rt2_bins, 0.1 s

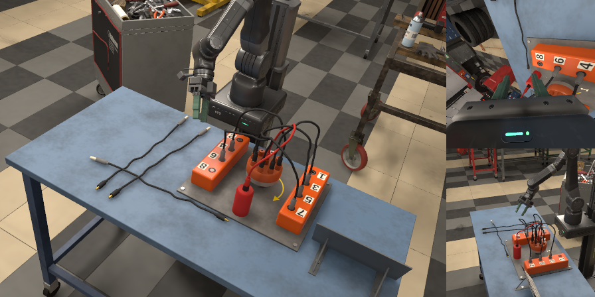R 528 22 228, 61 35 -71, -78 14 -61, 46. Base. Camera 1569 529 1028, -73 -29 -62, -46 88 14

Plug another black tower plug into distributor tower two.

0 146 120 124 143 126 111 148 128 128 128
